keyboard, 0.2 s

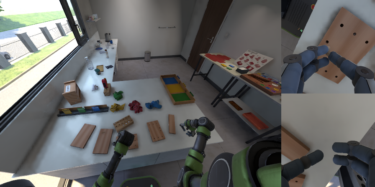R 392 806 362, 1 100 -3, 66 -3 -75, 14, tips 0 -16 130, 12 15 130, -12 14 130. L -123 805 268, 1 100 -6, -56 5 83, 0, tips 0 9 145, 12 -8 147, -12 -5 145. Base. Head -6 43. Camera 1710, 0 69 73, 100 0 0

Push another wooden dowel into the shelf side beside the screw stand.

L> f15 s2
